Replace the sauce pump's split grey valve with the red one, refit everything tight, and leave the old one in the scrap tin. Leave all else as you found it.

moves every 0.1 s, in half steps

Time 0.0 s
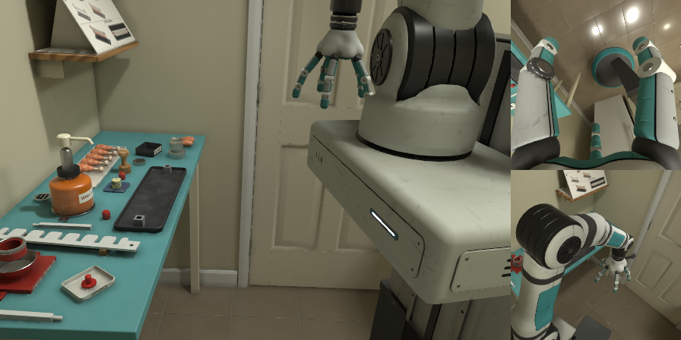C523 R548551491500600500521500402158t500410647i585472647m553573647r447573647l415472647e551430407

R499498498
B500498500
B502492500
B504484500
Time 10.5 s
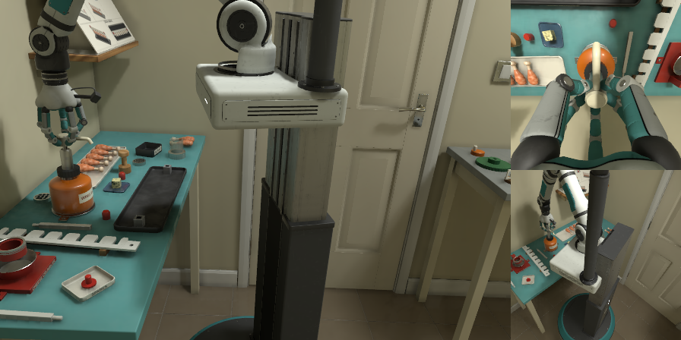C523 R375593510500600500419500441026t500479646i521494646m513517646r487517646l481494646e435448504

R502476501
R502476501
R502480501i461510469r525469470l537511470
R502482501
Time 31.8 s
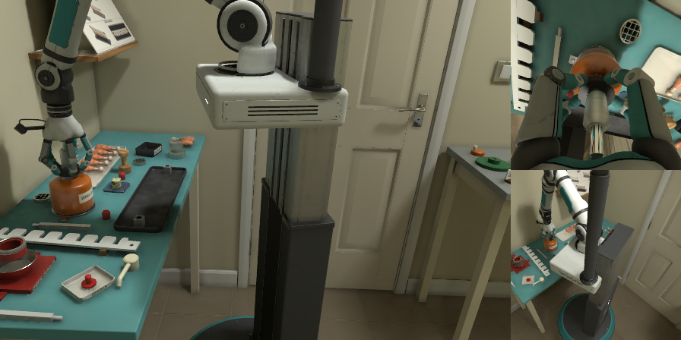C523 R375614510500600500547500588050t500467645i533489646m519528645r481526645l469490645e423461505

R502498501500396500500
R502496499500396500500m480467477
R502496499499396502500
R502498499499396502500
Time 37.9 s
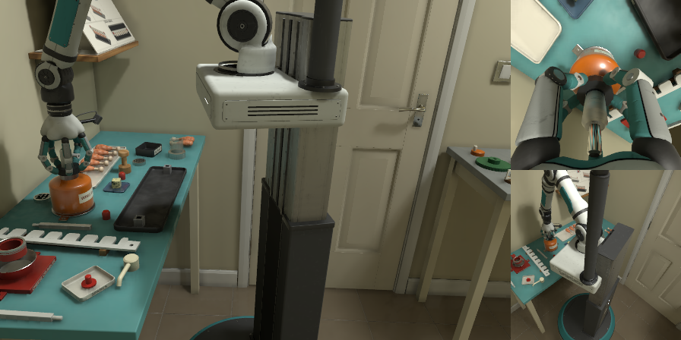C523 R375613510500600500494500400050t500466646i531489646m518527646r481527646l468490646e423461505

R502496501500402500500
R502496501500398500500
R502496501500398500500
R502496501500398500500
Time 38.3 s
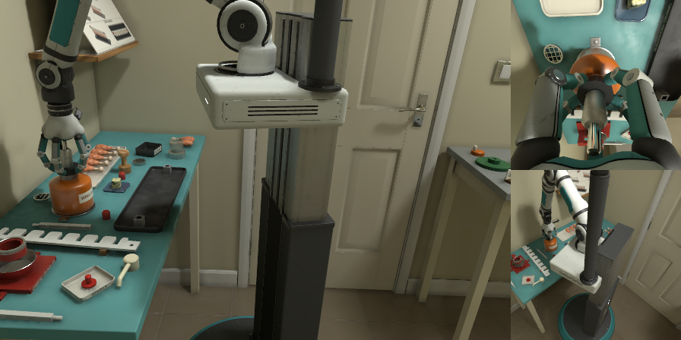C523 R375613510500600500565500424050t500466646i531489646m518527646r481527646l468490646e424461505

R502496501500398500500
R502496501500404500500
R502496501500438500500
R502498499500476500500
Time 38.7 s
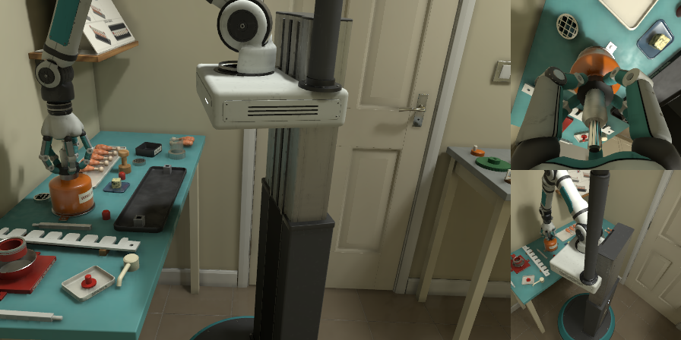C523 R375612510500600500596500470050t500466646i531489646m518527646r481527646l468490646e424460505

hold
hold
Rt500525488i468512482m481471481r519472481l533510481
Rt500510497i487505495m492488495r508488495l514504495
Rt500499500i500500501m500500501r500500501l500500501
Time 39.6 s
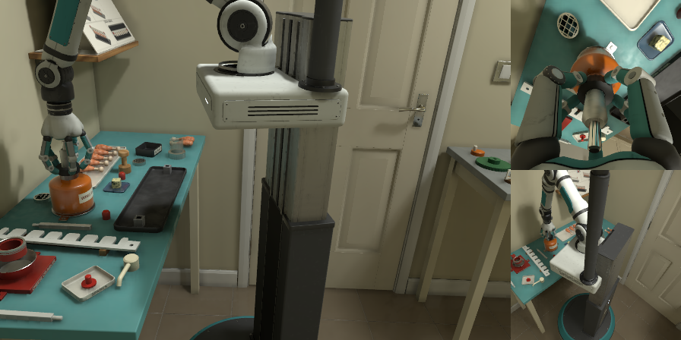C523 R375612510500600500596500471055t500464646i534488646m520529647r479528647l466489647e424460505

Rt500494500i506498500m504506499r496506500l494498500
Rt500492500i509498500m506508499r495507500l492497500
Rt500495500i507498500m505506500r496505500l495498500
Rt500498500i503500500r498502500
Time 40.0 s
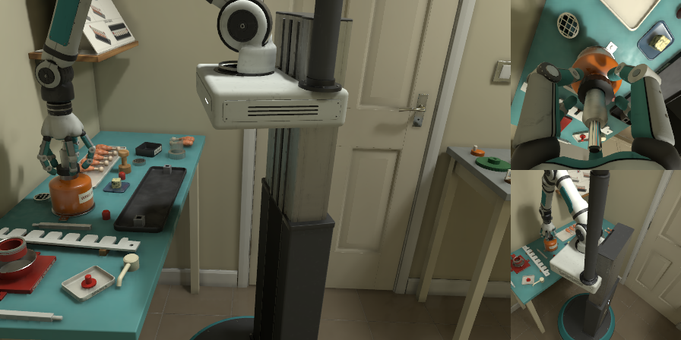C523 R375612510500600500596500471070t500456646i541486646m525535646r475535646l459487646e424460505

hold
R502496501t500500501m500500501
R502484501
R502468501
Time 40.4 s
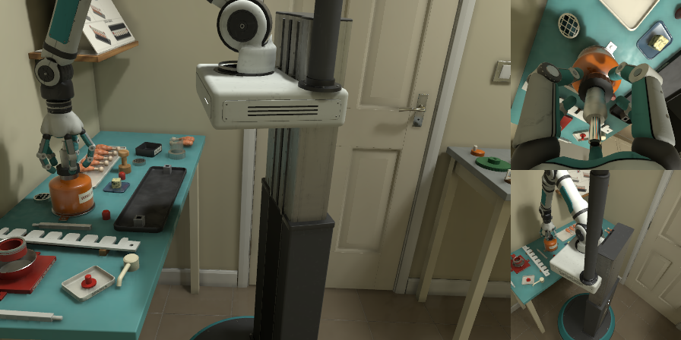C523 R375610510500600500596500471071t500456647i542487646m526536647r474535646l459487646e425459505

R502460501i500500501
R501460502
R504476501
R502492501
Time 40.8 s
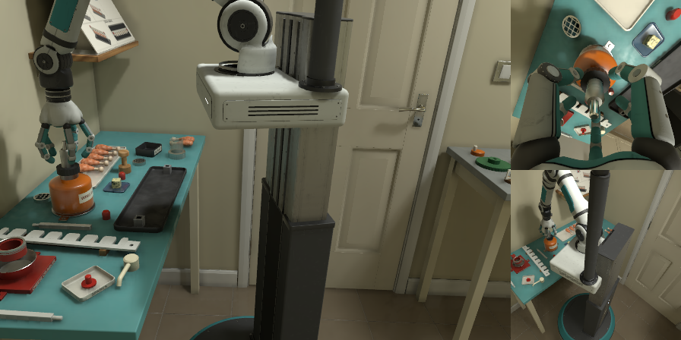C523 R375604510500600500596500471071t500456647i542487647m526536647r474535646l459487646e429455505

hold
hold
Rt500502500i498500500m499498500
Rt500505500i495502500m497495500r503497501l504501501
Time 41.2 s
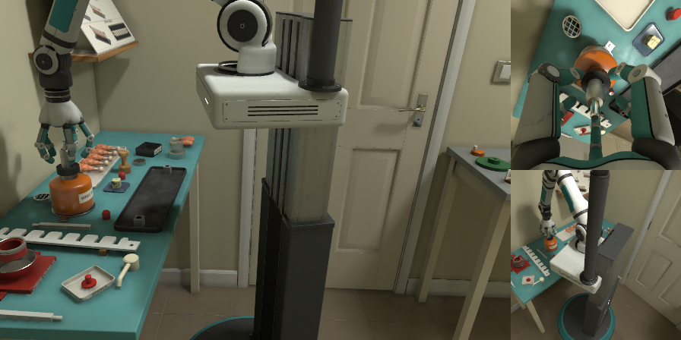C523 R375604510500600500596500471070t500457647i541487647m525535647r474535646l459487646e429455505

Rt500508500i492503500m495493500r505494501l507502501
Rt500510500i490503500m494491500r506491500l510503500
Rt500511500i489503500m493491500r507490500l511504500
Rt500511500i488503500m493490500r507490500l511504500
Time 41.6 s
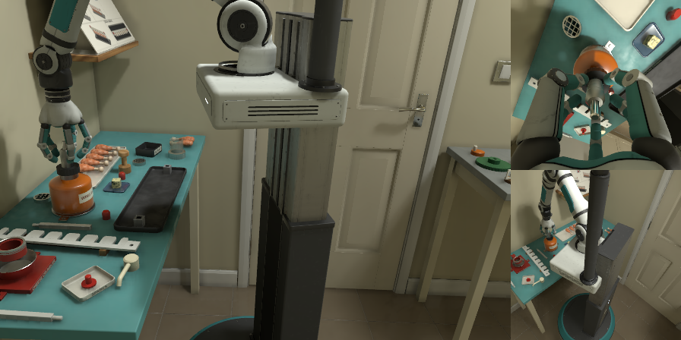C523 R375604510500600500596500471046t500470647i530490647m518525647r481526647l469490647e429455505

Rt500511500i488504500m493490500r507490500l511504500
Rt500511499i488504499m493490499r507490499l512504499
Rt500512499i488504499m493490499r507490499l512504499
Rt500500499i494502499m496495499r504495499
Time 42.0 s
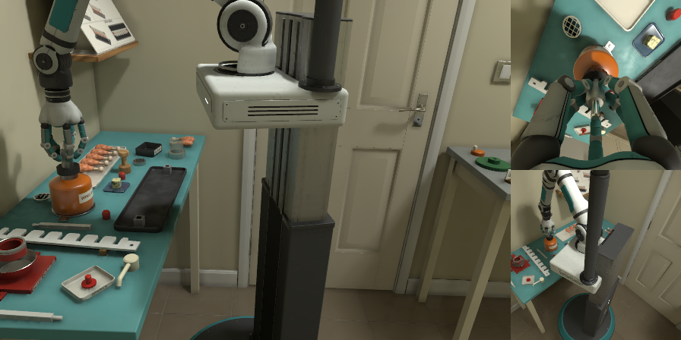C523 R375604510500600500596500471026t500480648i520494648m512517648r487517648l480494648e429455505

Rt500504497i494502496m496494496r504495496l505501497
Rt500512493i483506489m489485489r511485489l516505490
Rt500520489i473509481m483477481r516478482l525509482
Rt500522487i471510479m482476479r518476480l528509480
Rt500521488
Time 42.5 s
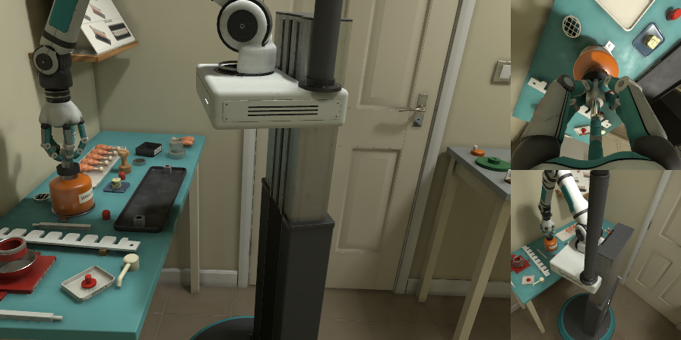C523 R375604510500600500596500471023t500480646i518494646m511516647r488516646l481494646e428455505

Ri472510480r517477481l527509481
Rt500520488m483476480
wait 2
R502492501t500519489i473509482m484477482r516478483l525508483
R502486501t500517490i476508484m485479484r515480485l523508485
R502484501t500516492i478508486m487480486r514482487l521507487
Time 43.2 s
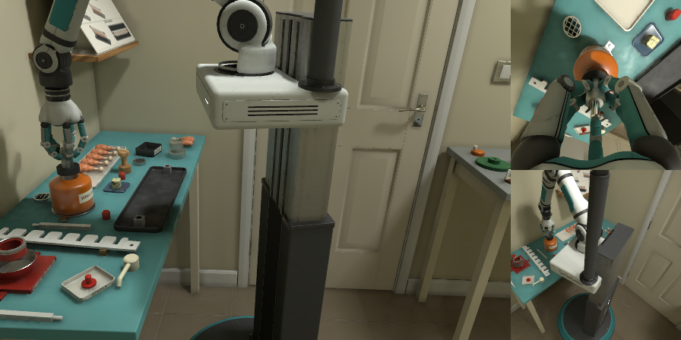C523 R375603510500600500596500471023t500480646i518494646m511516647r488516646l481494646e429454505

R502486501t500515492i479507487m487481487r513483488l520507488
R502488501t500514492m488482487r513484488l519506488
R502488501t500514493i480507488m488483488r512484489l518506489
R502486501t500513493i481507488r512485489
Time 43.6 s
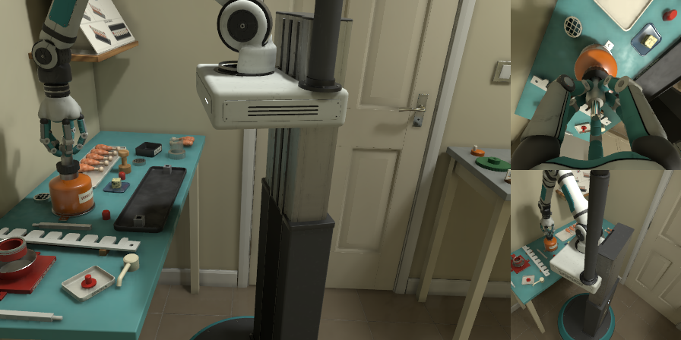C523 R375601510500600500596500471024t500480646i519494646m512516647r488516646l481494646e431453505

R501484502i481507489m489483488
R503472503500502500500
R509462504500506500500m489483489r511485490l517506490
R531468516500518500500i482506489
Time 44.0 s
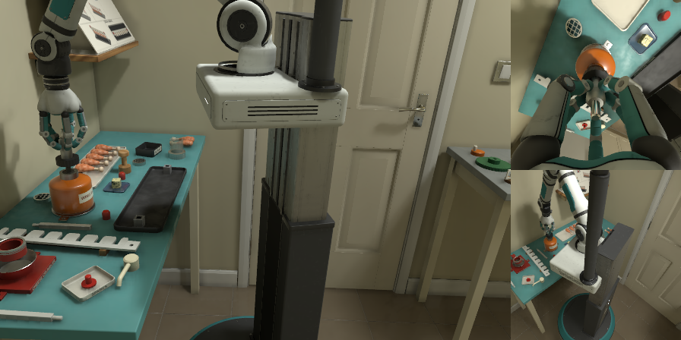C523 R375595510500600500595500469024t500480646i519494647m512516647r488516646l481494646e434449504

R554484531500532500500m489484489
R569510543500546500500t500512494l517505490
R575536547501556498500
R568562541501562498500
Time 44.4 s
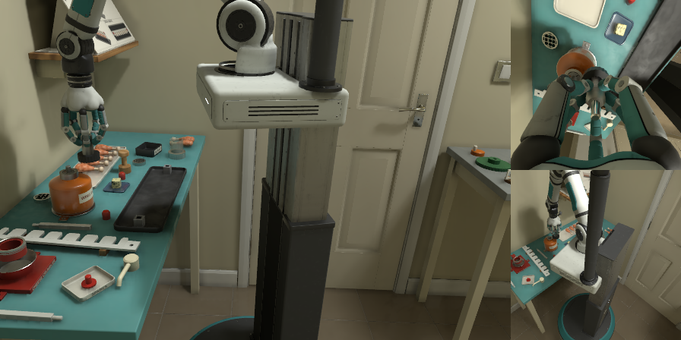C523 R389597518500600500580500440024t500480646i519493647m512516647r488516646l481494646e438446509

R555578533500564500500
R543586524500562500500
R533590517500558500500
R520584511500550500500
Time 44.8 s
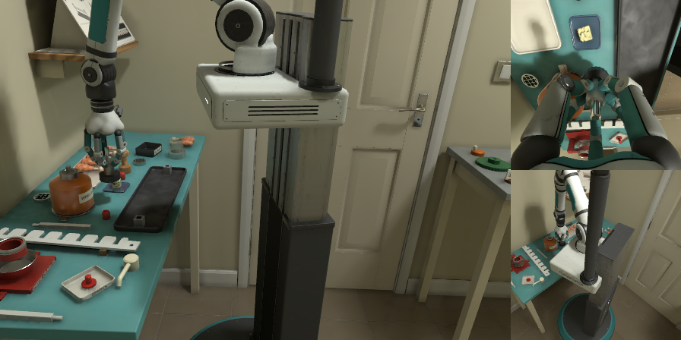C523 R398616524500600500544499410024t500480646i519493647m512516647r488516646l481494646e429457516

R511574507500540500500
R506560502502524501500
R504548499502512501500
R502534499
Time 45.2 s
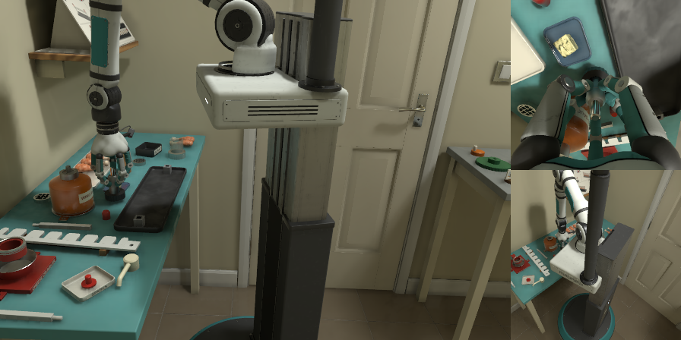C523 R399630525501600500524500403024t500480646i519493647m512516647r488516646l481494646e421468519

R502522501
hold
R502500501
hold
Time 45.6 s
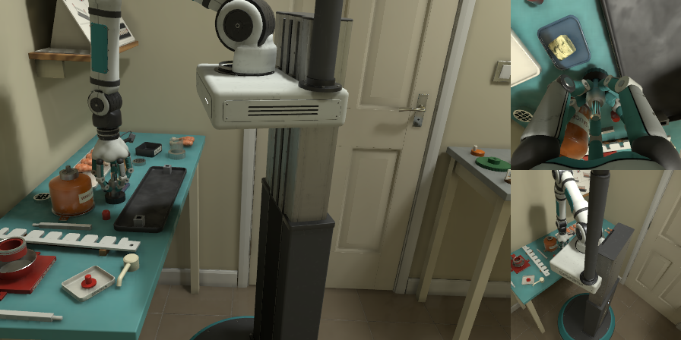C523 R400633525500600500524500403024t500480646i519494647m512516647r488516646l481494646e419471519

hold
R502502501t500506497i491503495m494491495r506493495l509503495
Rt500501500i499500500m500499500r500499500l501500500
Rt500499500i501500500m500501500r499500500l499500500
R502500501r499500500
Rt500499500m500500499r500501500l499500500
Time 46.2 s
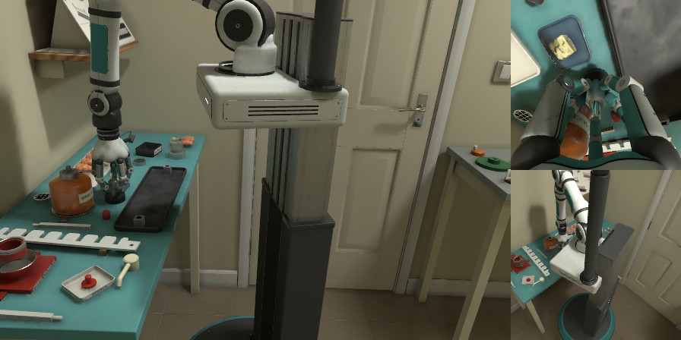C523 R399633525500600500524500403027t500478647i521493647m513518647r487517647l479493647e419471519

R502494501i501500500m501500500r500501500
R502478499t500495500i505498500m503504500r498504500l496498500
R502456499t500492499i508497499m505507499r496506499l493498499
R502430501t500494500i506498500m504506500l494498500
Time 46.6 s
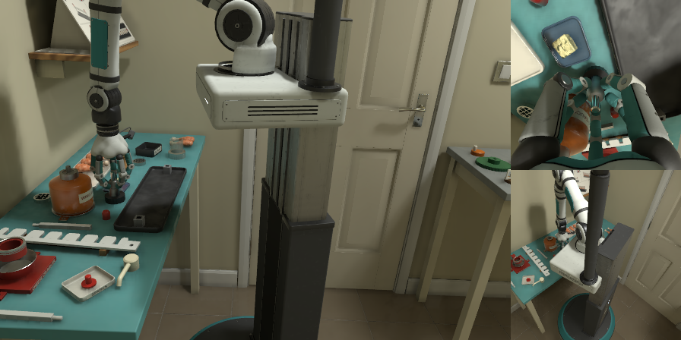C523 R399629525500600500524500403035t500474646i524492647m515520647r485521647l476492646e422467519

R500412500m502503500r498503500
R493402496500498500500
R482402489500496500500
R466412479498494499500
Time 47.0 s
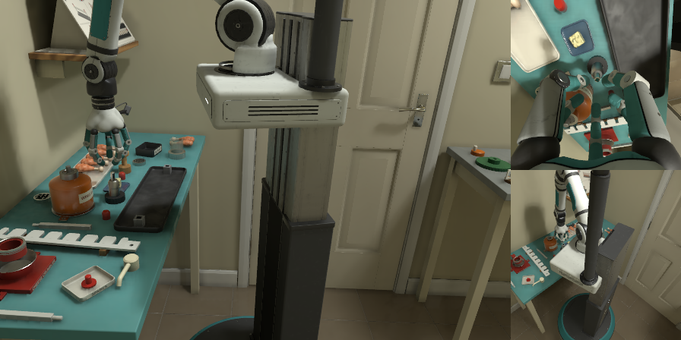C523 R397609524500600500526500403042t500471647i528491647m517523647r483524647l472491647e434451514

R452428471
R436458460500496500500
R425486455500496500500
R427516456500496500500
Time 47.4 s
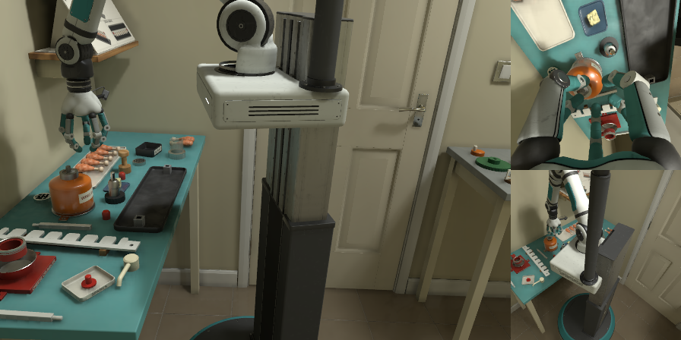C523 R384599515500600500529500404042t500471647i528491647m517523647r483524647l472491647e435448508

R439538463
R464550478498498499500
R487550493
R500540500
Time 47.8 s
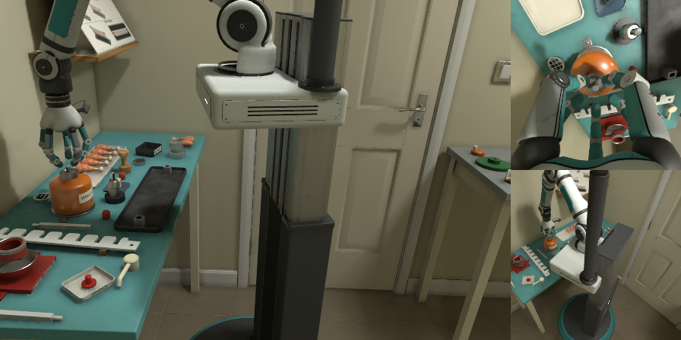C523 R375609510501600500531499405042t500471647i528491647m517523647r483524647l472491647e426458505

R502528501
R502514501
hold
hold
hold
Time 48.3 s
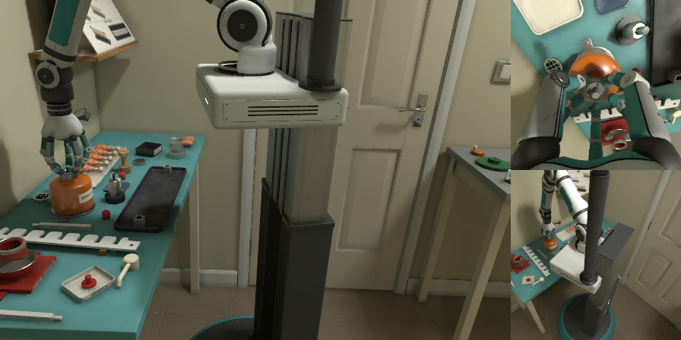C523 R375613510501600500531499405042t500471647i528491647m517523647r483524647l472491647e424461505

Rt500504500i496502500m498497500r502497500l503501500
Rt500505500i495502500m497496500r503496500l505501500
Rt500505500i495502500m497496500r503496500
Rt500505500i494502500m496496500r503496500l505502500
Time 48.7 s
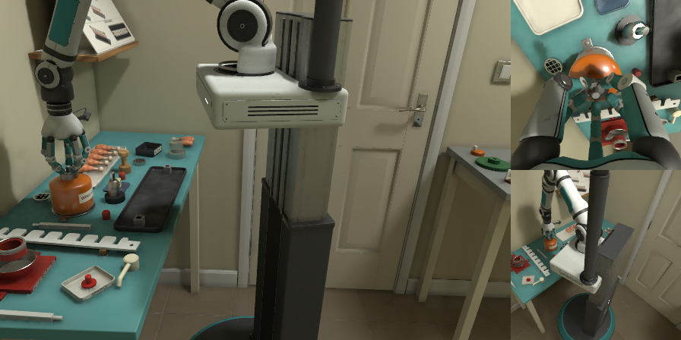C523 R375613510501600500531499405033t500476647i523492647m515520647r486520647l476492647e424461505

Rt500505500i494502500m497496500r503496500l505502500
Rt500505500i494502500m497495500r503496500l505502500
Rt500505500i494502500m497495500r503496500l505502500
Rt500505500i494502500m496495500r503495500l505502500
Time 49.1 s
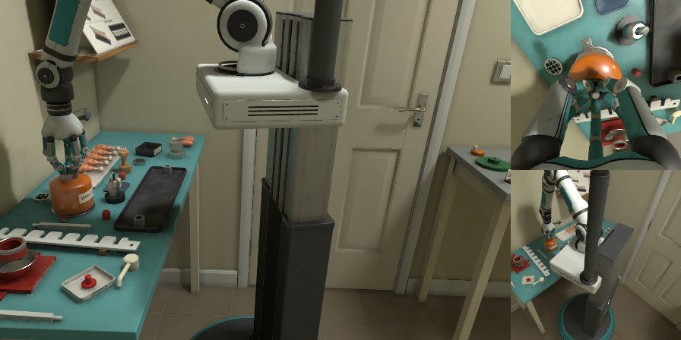C523 R375613510501600500531499405021t500482647i516495647m511515647r489516647l482494647e424461505

Rt500506500i494502500m496495500r503495500l505502500
Rt500506499i494502499m496495499r503495499l506502499
Rt500506499i493502499m496495499r504495499l506502499
Rt500505500i494502500m496495500r504496500l506501500
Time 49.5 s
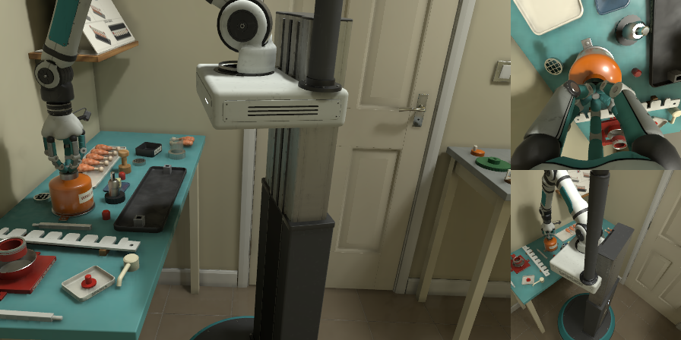C523 R375613510501600500531499405010t500488647i511496648m508511647r492511647l487496647e424461505

Rt500502499i495502497m497496498r503497498l504501498
Rt500507495i488504492m493490492r507491493l511503493
Rt500512492i482506487m489485487r510485488l517505488
Rt500513492i481506487m489485487r511485488l518506488
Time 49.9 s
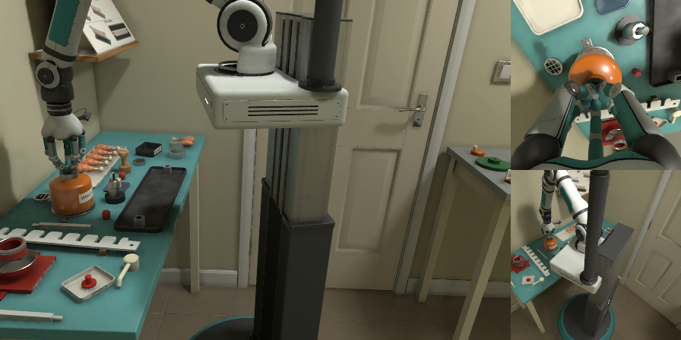C523 R375613510501600500531499405007t500489646i510497647m507509646r492510646l488496646e424461505

Rt500512493
Ri483506488m490486489r510486489
hold
hold
R505482503
